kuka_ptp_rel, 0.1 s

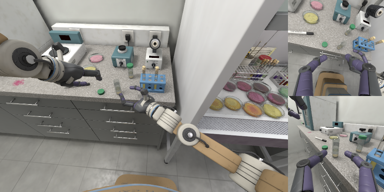R joints 29 8 -61 93 3 -20 117, 465 115 72, 64 76 -12, 77 -64 0, 46, tips 0 -32 146, 0 31 147. L joints 132 43 -115 140 -65 -16 -69, 416 231 175, 62 -14 -78, 18 -93 31, 47, tips 0 32 146, 0 -31 146. Torso joints 526. Camera 96 8 482, 65 5 -76, 8 -100 0

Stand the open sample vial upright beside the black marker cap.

R: PTP_REL {A1 -0.04, A2 0.01, A3 -0.02, A4 0.09, A5 0.05, A6 -0.05, A7 -0.06}
R: GRIP(46.2)
L: PTP_REL {A1 -4.07, A2 -2.08, A3 -0.51, A4 -2.07, A5 1.76, A6 -6.26, A7 -8.72}
L: GRIP(46.8)
